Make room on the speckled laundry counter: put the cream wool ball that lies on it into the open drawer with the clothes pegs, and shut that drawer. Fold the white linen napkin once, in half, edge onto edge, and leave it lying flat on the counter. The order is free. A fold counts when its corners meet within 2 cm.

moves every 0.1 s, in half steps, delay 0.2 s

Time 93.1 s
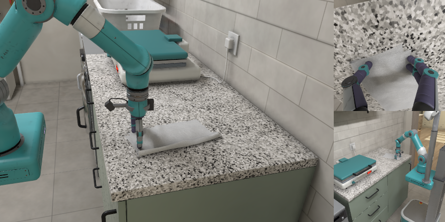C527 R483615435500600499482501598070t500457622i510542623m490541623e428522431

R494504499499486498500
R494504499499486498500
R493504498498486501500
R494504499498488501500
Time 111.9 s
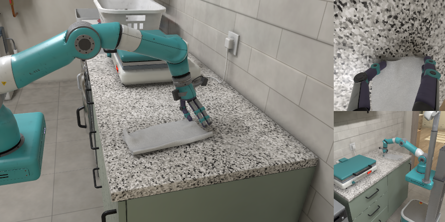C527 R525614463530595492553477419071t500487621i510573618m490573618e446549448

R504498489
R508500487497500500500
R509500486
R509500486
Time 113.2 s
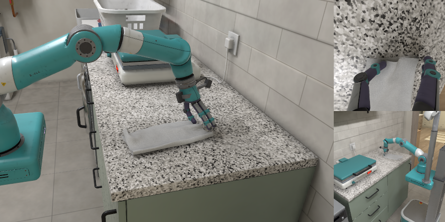C527 R528613458531595490553474419071t500487621i510573618m490573618e448550446

R511500484
R509500486
R508500484
R508500484
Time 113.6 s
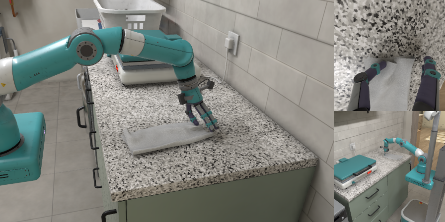C527 R530613455531595490553474419071t500487621i510573618m490573618e449552445

R509500486
R509500488
R506500491
R502500493
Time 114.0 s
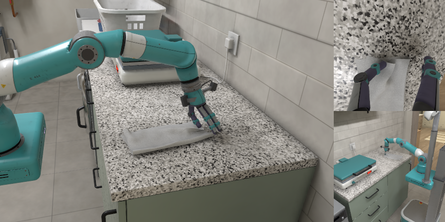C527 R532613451531595490553474419071t500487621i510573618m490573618e450554443

hold
hold
hold
R498502504499500498500
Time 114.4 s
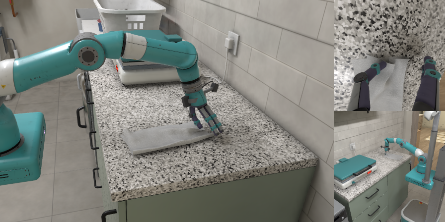C527 R532613450531595490553474419071t500487621i510573618m490573618e451555442

R494502509
R492500513499500498500
R492500516
R490500517
R490500517
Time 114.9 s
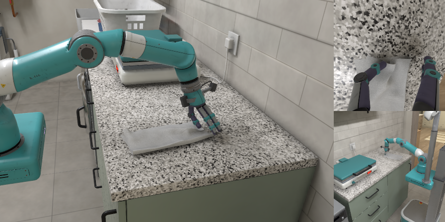C527 R531614452532594489553473419071t500487621i510573618m490573618e450553443

R491500514
R492500513
R494500512
R494500509
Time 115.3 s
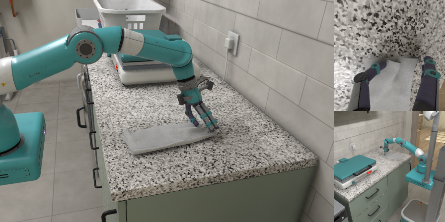C527 R529614455532594489553473419071t500487621i510573618m490573618e448551445

hold
hold
hold
R495496506509500506500
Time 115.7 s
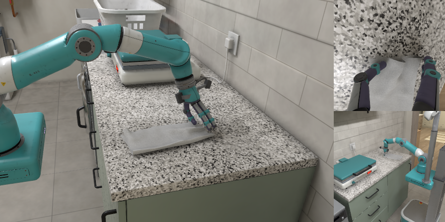C527 R528614457532594489553473419071t500487621i510573618m490573618e447550446

R489490513518500511500
R487492517525500517500
R487498517526500518500
R491502512523500515500
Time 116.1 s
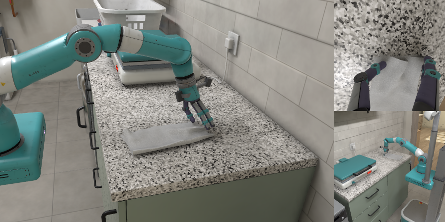C527 R527612459527596498554483417071t500487621i510573618m490573618e448550445

R492502506519500513500
R494504505514500509500
R495504506
R494502512
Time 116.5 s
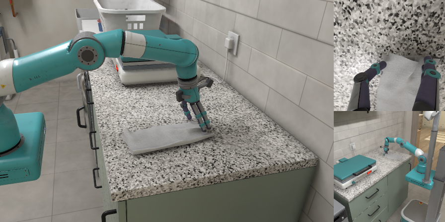C527 R524613462516598513555502416071t500487621i510573618m490573618e450554442

R490500517501500502500
R489500518
R489500518
R489500518
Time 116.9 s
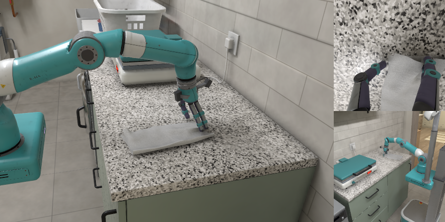C527 R523613465515598515555505416071t500487621i510573618m490573618e450554442

R490500517
R492500513
R494500509
hold
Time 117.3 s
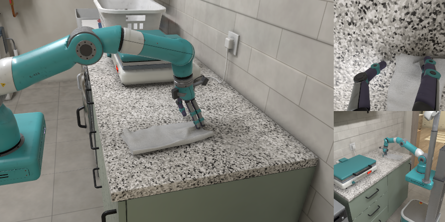C527 R521613468515598515555505416072t500487621i510573618m490573618e449551444

hold
hold
R502492496499500498500
R504486492496500498500
R511486487492500496500
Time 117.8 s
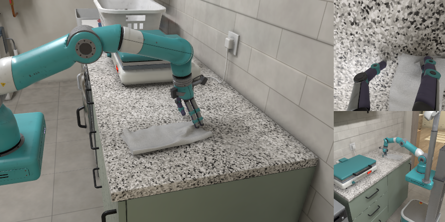C527 R520613469515598515555505416072t500487621i510573618m490573618e448550445

R517488483488500491500
R523492473488500491500
R526498468491500494500
R526504471492500496500
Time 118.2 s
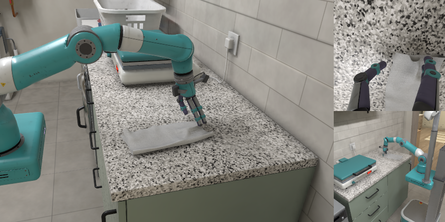C527 R522611467518598510555498416072t500487621i510573618m490573618e448550445

R519506479492500496500
R509502488495500496500
R503500498
hold
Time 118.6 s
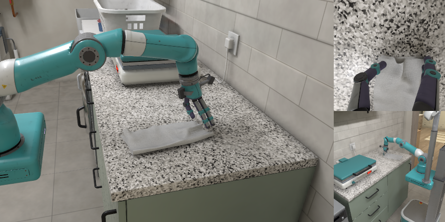C527 R527611461522597504555491417072t500487621i510573618m490573618e451555444

hold
Ri500495502m500495502
Ri500491503m500492503
Ri500485506m500486506
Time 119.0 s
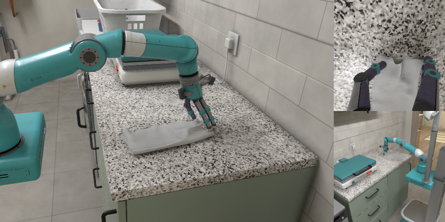C527 R528611460523597503555490417071t500487621i510573618m490573618e451556444

Ri500483505m500483505
Ri500483504m500484504
Ri500487502m500488502
Ri500489500m500489500
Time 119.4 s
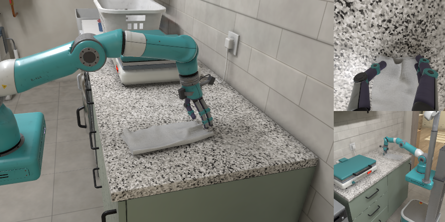C527 R528611460523597503555490417055t500487621i510556624m490557624e451556444

Ri500490499m500490500
Ri500491499m500491499
Ri500491498m500491498
Rm500493498
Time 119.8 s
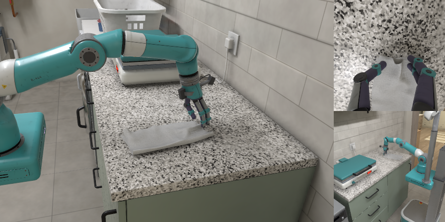C527 R528611460523597503555490417041t500487621i510542625m490543625e451556444

Ri500497499
R500502500
R499508498501500502500
R500514497504500502500
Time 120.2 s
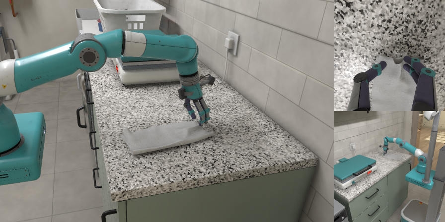C527 R528611460523597503555490417033t500487621i510535623m490535623e451556444

R502516499
R500516500
R500514500
R500510500
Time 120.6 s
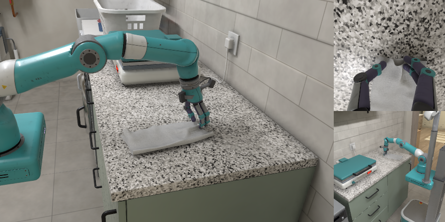C527 R528614460522597505555492417033t500487621i510535623m490535623e451556443

hold
hold
hold
Ri500516500m500515500
hold
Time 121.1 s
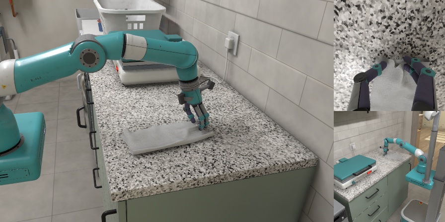C527 R528615460522597505555492417033t500488620i510535623m490535623e451556443

Ri500515500m500514500
Rm500508500
hold
hold
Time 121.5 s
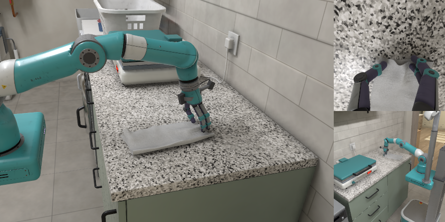C527 R528615460522597505555492417047t500488620i510551624m490549623e451556443

Rm500501500
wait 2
Ri500507500m500507500
hold
Ri500507499m500507499
Ri500508498m500508498
hold
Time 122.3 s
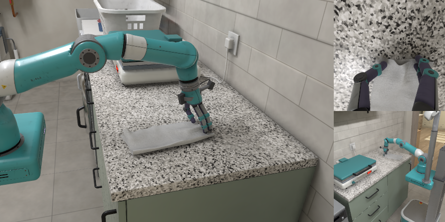C527 R528615460522597505555492417056t500488620i510559624m490559623e451556443

hold
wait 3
Ri500494501m500493501
Ri500489503m500488503
Ri500488503m500488503
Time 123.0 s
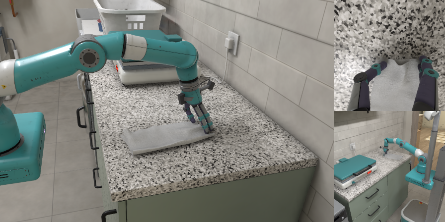C527 R528615460522597505555492417063t500488620i510566622m490566622e451556443

Ri500488502m500488502
Ri500490501m500489501
Ri500491500m500491500
Ri500492499m500491499
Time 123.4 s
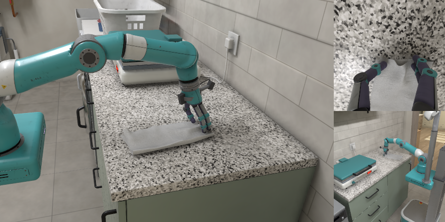C527 R528615460522597505555492417049t500488620i510552625m490551625e451556443

Ri500492499m500491499
Ri500494499
hold
hold
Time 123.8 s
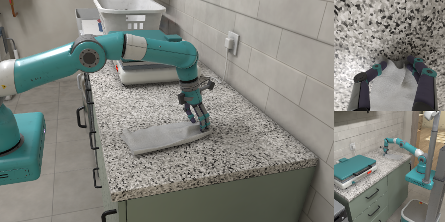C527 R528615460522597505555492417039t500488620i510541624m490542624e451556443

hold
R502506499502500503500
R502506499506500505500
R502506499506500505500m500498500
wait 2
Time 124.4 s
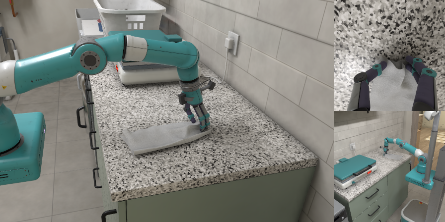C527 R528615460521598506555494416038t500488620i510539624m490541623e452558443

hold
Ri500513500m500510501
Rm500512500
Ri500515499m500513500
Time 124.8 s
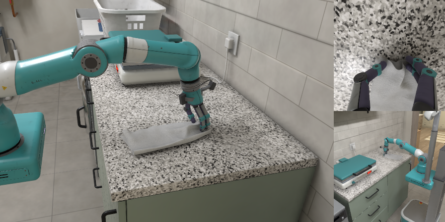C527 R528615460520598507555495416038t500488620i510540624m490541623e452559442

Ri500513498m500512499
R500506500i500512498m500510499
Ri500510498m500509499
Ri500509497m500509498
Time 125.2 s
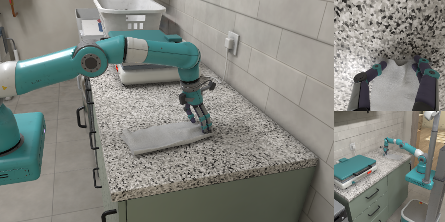C527 R528615460520598508555495416054t500488620i510557623m490555623e452559443

Ri500509497m500509498
Ri500508497m500508497
Rm500507497
hold
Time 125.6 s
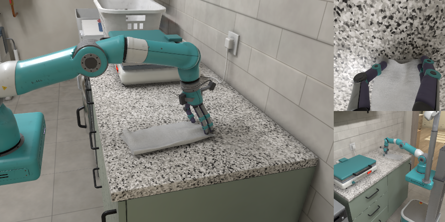C527 R528615460520598508555496416066t500488620i510569620m490567621e452559442

hold
R502500499
R503494498
R502488499
R499480498
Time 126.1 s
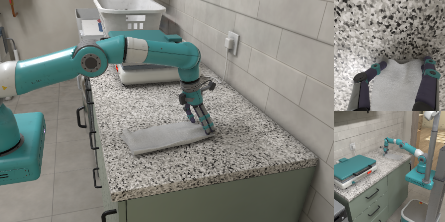C527 R528615460519598508555496416070t500488620i510573618m490572618e452559442

R496470498
R496472498
R497486500
hold
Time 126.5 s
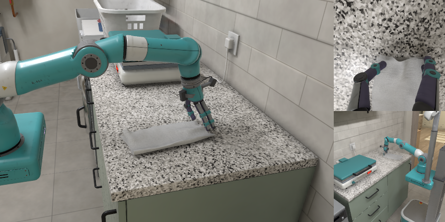C527 R528611460520598508555496416071t500487621i510573618m490572618e452558442

hold
R477494492496484505500t500480502i500484505m500485505
R449486485493468510500i500478505m500479505
R430480479489456513500t500484501m500481504
